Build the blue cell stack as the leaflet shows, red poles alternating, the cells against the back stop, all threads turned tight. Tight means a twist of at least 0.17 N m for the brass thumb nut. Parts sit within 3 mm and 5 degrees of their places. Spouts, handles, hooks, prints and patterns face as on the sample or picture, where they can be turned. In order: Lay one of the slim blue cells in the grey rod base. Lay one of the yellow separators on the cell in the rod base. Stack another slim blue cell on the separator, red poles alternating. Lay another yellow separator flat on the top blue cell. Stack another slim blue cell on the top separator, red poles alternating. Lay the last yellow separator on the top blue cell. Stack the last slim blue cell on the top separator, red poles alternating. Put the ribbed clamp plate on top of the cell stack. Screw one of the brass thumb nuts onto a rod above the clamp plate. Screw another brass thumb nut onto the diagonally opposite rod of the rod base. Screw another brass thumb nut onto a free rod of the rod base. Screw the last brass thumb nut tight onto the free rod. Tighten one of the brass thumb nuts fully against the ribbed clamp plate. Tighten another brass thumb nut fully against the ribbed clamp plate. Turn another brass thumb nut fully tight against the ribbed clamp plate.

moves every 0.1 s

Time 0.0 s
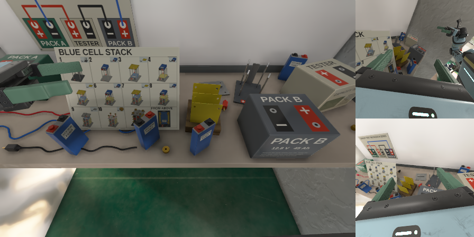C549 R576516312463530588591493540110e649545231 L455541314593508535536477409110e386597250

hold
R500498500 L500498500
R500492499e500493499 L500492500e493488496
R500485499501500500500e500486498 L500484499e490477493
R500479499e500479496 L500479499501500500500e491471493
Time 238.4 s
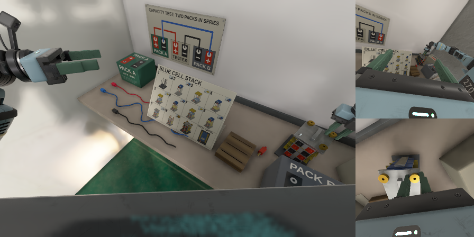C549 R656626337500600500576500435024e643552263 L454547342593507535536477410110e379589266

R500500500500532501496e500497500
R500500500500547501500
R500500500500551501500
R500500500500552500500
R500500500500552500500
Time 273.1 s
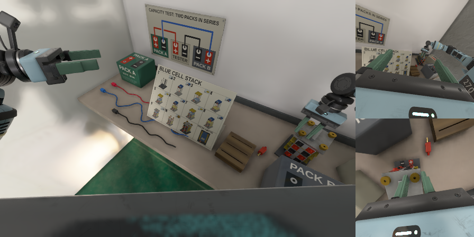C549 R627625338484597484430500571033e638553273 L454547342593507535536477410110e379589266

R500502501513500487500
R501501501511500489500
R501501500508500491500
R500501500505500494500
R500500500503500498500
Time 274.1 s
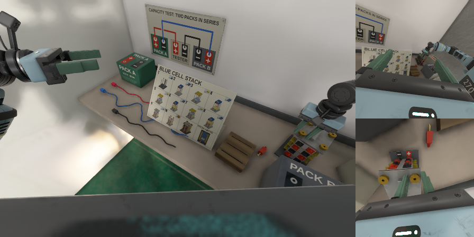C549 R627626338500600501421499561033e643551264 L454547342593508535536477410110e379589266

R500500500500453499500
R500500501500449499500
R500499500500448499500
R500500500500447500500
R500500500500447500500e499498501
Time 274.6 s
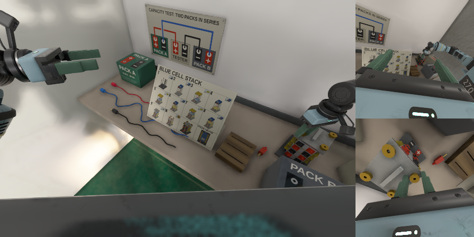C549 R627626338499600500405499468033e643551264 L454547342593508535536477410110e379589265

R500500500500448499500
R500499500501448499500
R500502499500447499500
R500500501500447500500
R500500500500448500500e500498501
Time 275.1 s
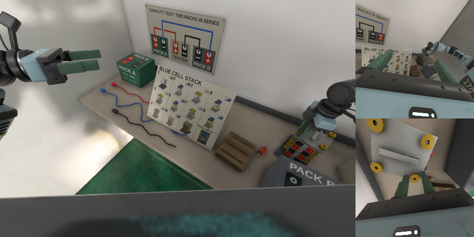C549 R627626339499600499475499403033e642551265 L454547342593507535536477410110e379590266

R500500500500448499500
R500499500501448499500
R500500500501448500500
R501501500500448500500
R500500500500447499500e500498501
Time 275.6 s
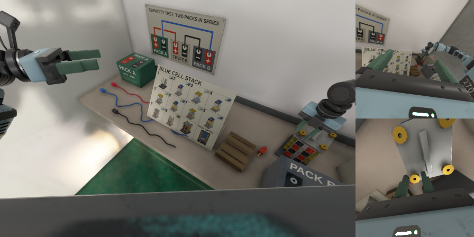C549 R627626338500600499567500425033e642551265 L454547342593508535536477410110e379589266

R500500500500447499500
R500499500500459499500
R500499500501481500500
hold
R500501500500500500500
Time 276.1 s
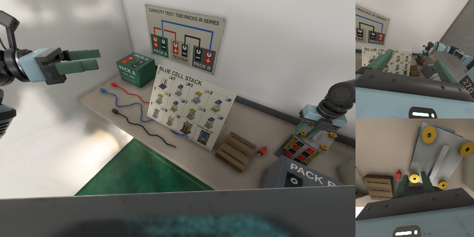C549 R627625338500600500593500464033e643550264 L454547342593507535536477410110e379589265

hold
hold
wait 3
R500500500500500500488
hold
hold
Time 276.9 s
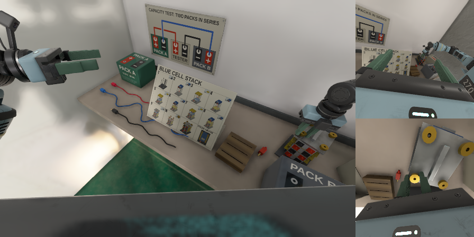C549 R627626338500600500593500464024e642550264 L454547342593507535536477410110e379589265

hold
R500500500500511500500
R500500500500532501496
R500500500500547501500
R500500500500551501500e500498501
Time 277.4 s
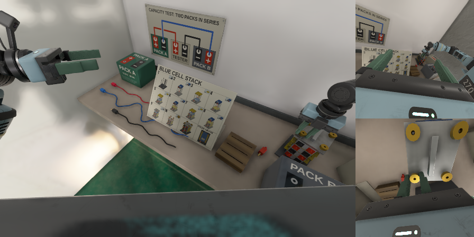C549 R627626338500600500571500429024e643551264 L454547342593507535536477410110e379589265

R500500500500551501500
R500500500500551501500
R500500500500551501500
R500500500500551501500
R500500500500552501500e499498502
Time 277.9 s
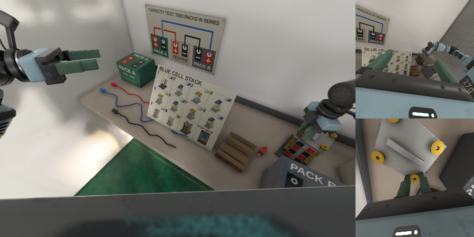C549 R627626338500600500482500402024e643551264 L454547342593507535536477410110e379589265

R500500500499552501500
R500500500499551501500
R500500500500551500500
R500500500500551500500
R500500500500551501500
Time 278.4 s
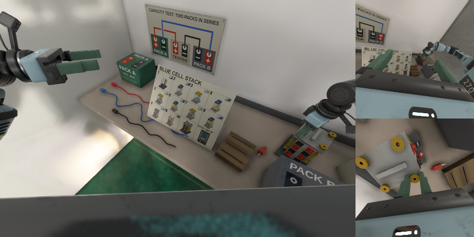C549 R627626338500600500409500459024e642551265 L454548342593508535536477410110e379590266

R500500500500552501500e500498501
R500500500500552501500
R500500500500551501500
R500500500500551501500
R500500500500551502500
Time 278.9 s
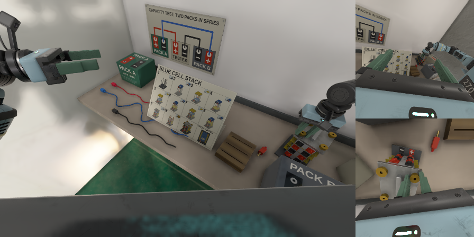C549 R627626338501600500415500552024e642551265 L454547342593507535536477410110e379589266

R500500500500552502500
R500500500500552501500e500497500
R500500500500551500500
R500500500500551501500
R500500500500551501500
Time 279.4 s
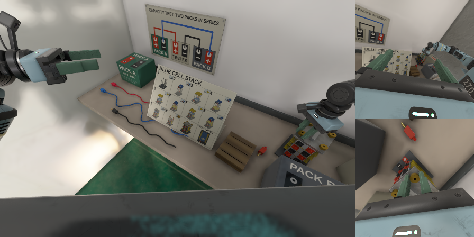C549 R627626338500600500486500599024e642551265 L454547342593507535536477410110e379589266

R500500500500551501500
R500500500500551500500
R500500500500552500500e500498501
R500500500500552501500
R500500500500540501500
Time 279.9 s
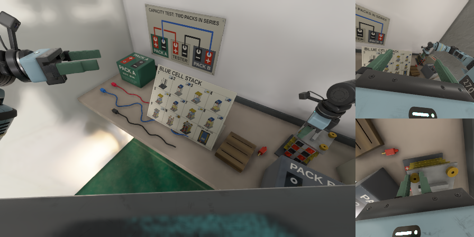C549 R627626338500600500580499560024e643550264 L454547342593508535536477410110e379589266

R500500500500519500500
hold
hold
R500500500500500500510
hold
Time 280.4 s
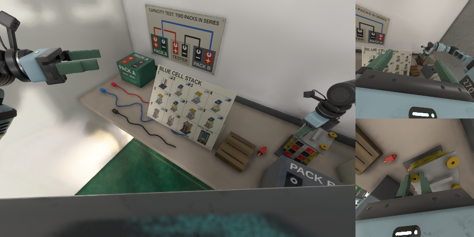C549 R627626338500600500589499546031e643551264 L454547342593507535536477410110e379589266

hold
hold
R500500500500496500500
R500500500500477500500
R500500500500457500500
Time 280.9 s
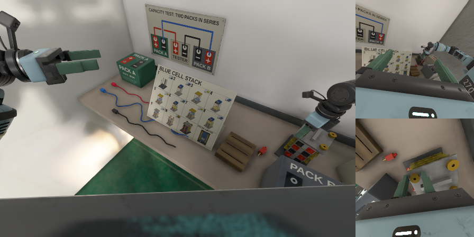C549 R627626338500600500581500558034e643551264 L454547342593508535536477410110e379589266

R500500500500448499500
R500500500500446499500e500497501
R500500500500446499500
R500499500500446500500
R500500500500445500500
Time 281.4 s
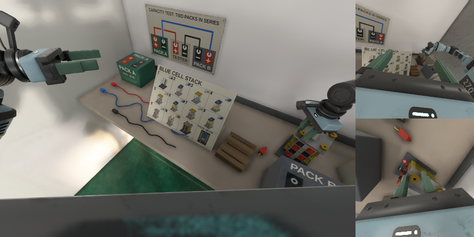C549 R627626338500600500494500600034e643550264 L454547342593507535536477410110e379589265

R500500500500445499500
R500500500500446499500
R500500500500446500500e500497500
R500500500500446500500
R500500500501446499500
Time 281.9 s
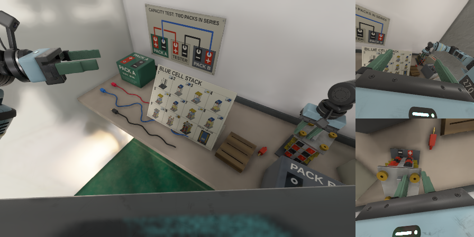C549 R627626338500600500412500547034e643550264 L454547342593507535536477410110e379589265

R500501500501446499500
R500500500500446499500
R500500500500445499500e499498502
R500500500500445500500
R500499500500446500500
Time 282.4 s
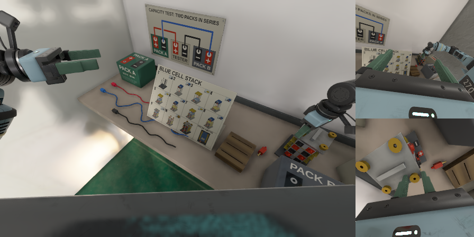C549 R627626339499600500414500448034e642550265 L454547342593507535536477410110e379589266

R500501499500446499500
R500500500501446499500
R500500500500446499500
R500500500500446499500e500497501
R500500500500445500500
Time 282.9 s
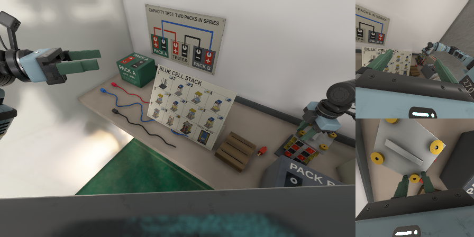C549 R627626338500600500499500400034e642550265 L454547342593508535536477410110e379589266

R500500500500445500500
R500500500501446499500
R500500500501446499500
R500500500500446499500e500498500
R500500500500446499500
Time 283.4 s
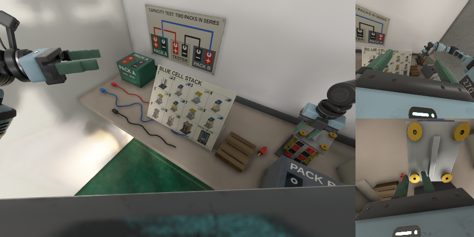C549 R627626338501600500585499448034e642550264 L454547342593507535536477410110e379589266

R500500501500449500500
R500500500500468500500
R500500500
hold
R500500500500500500500
hold
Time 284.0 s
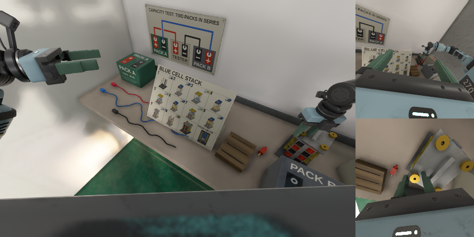C549 R627626338500600500600500494034e642550264 L454547342593507535536477410110e379589265

R500500500500500500487
hold
hold
hold
R500500500500504500500
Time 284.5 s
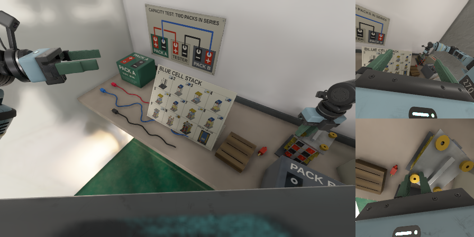C549 R627626338500600500600500494023e642550264 L454547342593507535536477410110e379589265

R500500500500523500497
R500500500500543501500
R500500500500552501500e500498500
R500500500500554501500
R500500500500555501500
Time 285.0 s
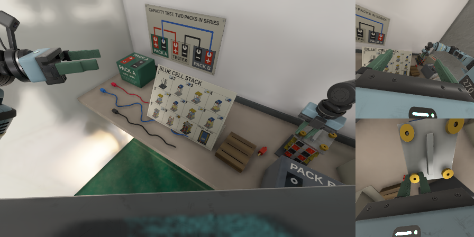C549 R627626338500600500562500421022e642550264 L454547342593507535536477410110e379589265

R500500500499555501500
R500500500499554501500
R500500500500554501500e500497501
R500500500500554500500
R500500500500554500500
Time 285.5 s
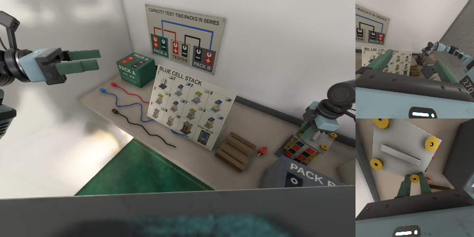C549 R627626338500600500475500403022e642550265 L454547342593508535536477410110e379589265

R500500500500555501500
R500500500500555501500
R500500500500554501500
R500500500500554501500e500498501
R500500500499554501500
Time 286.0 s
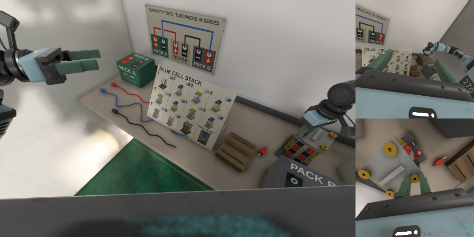C549 R627626338500600500402500482022e643550264 L454547342593507535536477410110e379589265

R500500500499554501500
R500500500500555501500
R500500500500555501500
R500500500500554501500
R500500500500554501500e500497500
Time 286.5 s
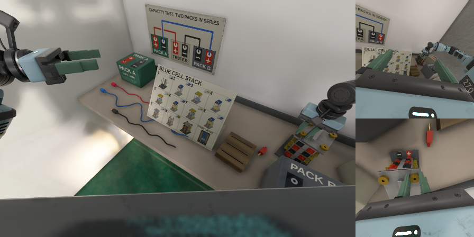C549 R627626338500600500433500575022e643551264 L454547342593507535536477410110e379589265

R500500500500554501500
R500500500500554501500
R500500500500554501500
R500500500500555501500
R500500500500555501500
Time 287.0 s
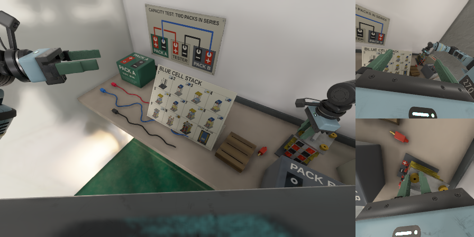C549 R627626338500600500530500596022e643551264 L454547342593508535536477410110e379589265

R500500500500554501500e500497501
R500500500500554501500
R500500500500551500500
R500500500500531500500
R500500500500511500500
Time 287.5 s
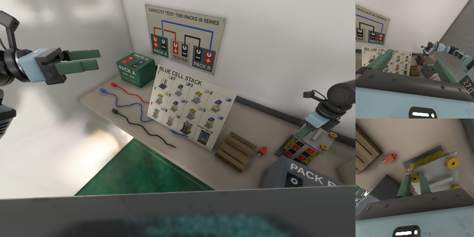C549 R627626338501600500589499546022e643550264 L454547342593507535536477410110e379589265

hold
hold
R500500500500500500511
hold
hold
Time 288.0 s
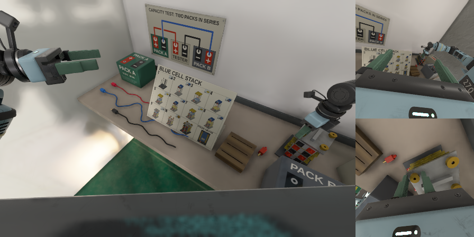C549 R627626338501600500589499545033e643550264 L454547342593507535536477410110e379589265

hold
R500500500500496500500
R500500500500477500500
R500500500500458500500
R500500500500449500500
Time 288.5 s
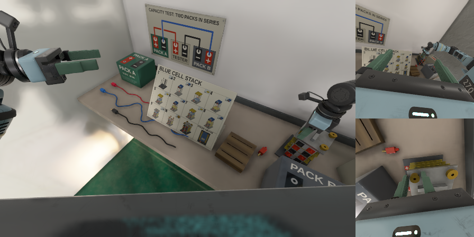C549 R627626338500600500562500578033e643551264 L454547342593508535536477410110e379589265

R500500500500447499500e499498502
R500500500500447499500
R500499501500447500500
R500501500500446500500
R500500500501446500500
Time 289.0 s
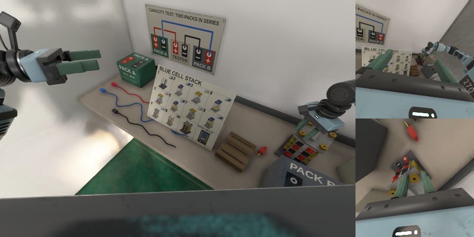C549 R627626338500600500466500594033e642551265 L454547342593508535536477410110e379590266

R500500499501447499500e501498499
R500500500500447499500
R500500501500447499500
R500500500500447499500
R500500499500447500500
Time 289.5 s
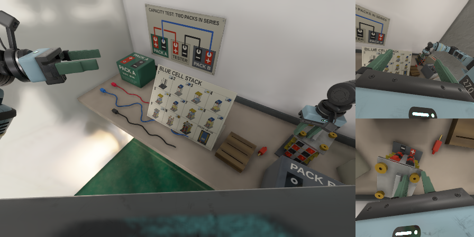C549 R627626338500600500402500522033e643551264 L454547342593507535536477410110e379589265

R500500500500447500500e500497500
R500500500500447499500
R500499501501447499500
R500500500500447500500
R501500500500447499500
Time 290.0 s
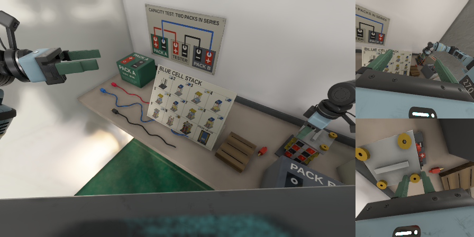C549 R627626338499600500422499437033e643550264 L454547342593507535536477410110e379589265

R500500500500447499500
R500500500500447499500e499497502
R500500500500447500500
R500499500501447500500
R500501499500447499500
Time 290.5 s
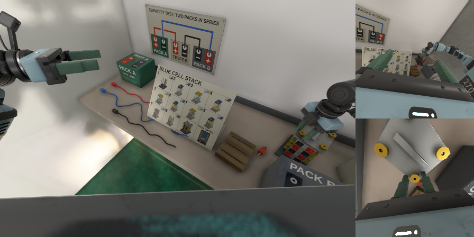C549 R627626338500600500521500402033e642550265 L454548342593508535536477410110e379589266

R500500500500447499500
R500500501500447500500
R500500500500447500500e500497500
R500500500501446500500
R500499500501450500500
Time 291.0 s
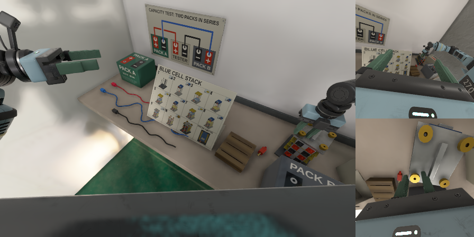C549 R627626338500600500594500465033e642550265 L454547342593507535536477410110e379589266

R500500500500469499500
hold
hold
hold
R500500499500500500487
hold
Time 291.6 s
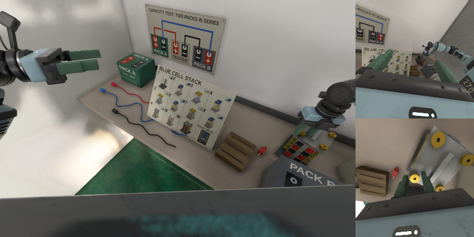C549 R627626338501600500598499483031e642550265 L454547342593507535536477410110e379589266

hold
hold
R500500500500512501500
R500500500500534501500
R500500501500548500500
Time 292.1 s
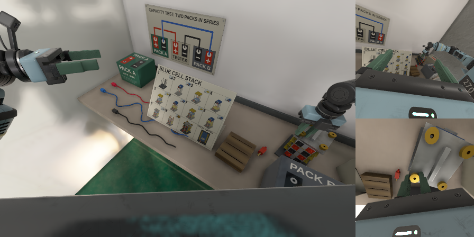C549 R627626338500600500592500460023e642551265 L454547342593508535536477410110e379589266

R500500500500552500500e500498501
R500500500500553501500
R500500500500554501500
R500500500500554501500
R500500500500553501500
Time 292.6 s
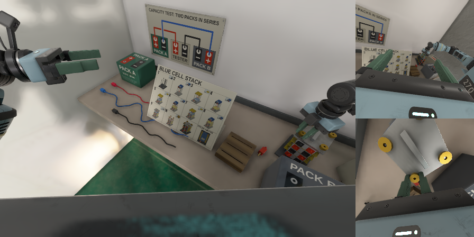C549 R627626338500600500516500401022e642551264 L454547342593507535536477410110e379589266

R500500500499553501500e500498500
R500500500499553501500
R500500500500553500500
R500500500500553500500
R500500500500553501500
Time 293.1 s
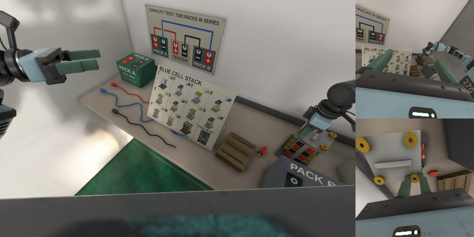C549 R627626338500600500425500433023e642551264 L454547342593507535536477410110e379589265

R500500500500553501500e500498501
R500500500499554501500
R500500500499554501500
R500500500500553501500
R500500500500553501500
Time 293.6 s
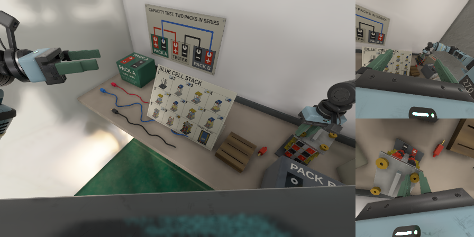C549 R627626338500600500404500528022e643551264 L454547342593507535536477410110e379589265

R500500500500553501500e500498500
R500500500500553501500
R500500500500553501500
R500500500500553501500
R500500500500553501500
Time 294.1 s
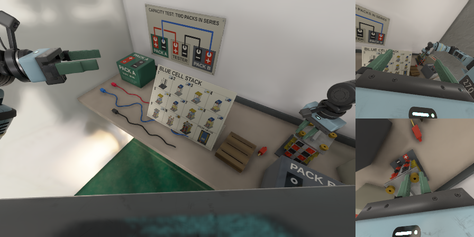C549 R627626338500600500472500596022e643551264 L454547342593508535536477410110e379589265

R500500500500554501500
R500500500500554501500e500497501
R500500500500553501500
R500500500500553501500
R500500500500553500500
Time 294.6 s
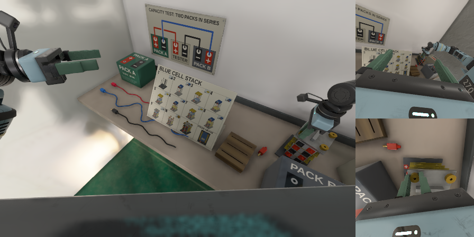C549 R627626338500600500566500575022e643550264 L454547342593507535536477410110e379589265

R500500500500541500500
R500500500500520500500
hold
hold
R500500500500500500511
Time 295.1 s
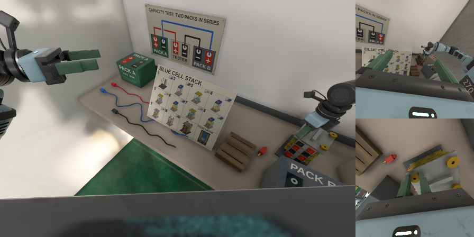C549 R627626338501600500589499545022e643551264 L454547342593507535536477410110e379589265

hold
hold
hold
R500500500500496500500
R500500500500478500500
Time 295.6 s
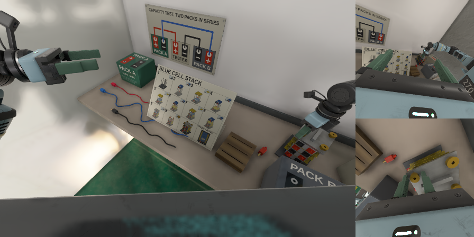C549 R627626338501600500588499547033e643551264 L454547342593508535536477410110e379589265

R500500500500459500500
R500500500500450500500e499497502
R500501500500448499500
R500500501500448499500
R500502499500448499500
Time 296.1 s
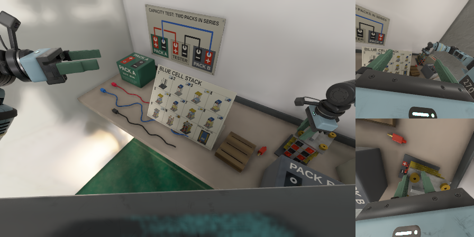C549 R627627338501600500519500598033e642551265 L454548342593508535536477410110e379590266

R500499501500448500500
R500499500500448500500
R499500500500448500500e500498501
R500501500500448499500
R500500500501448499500
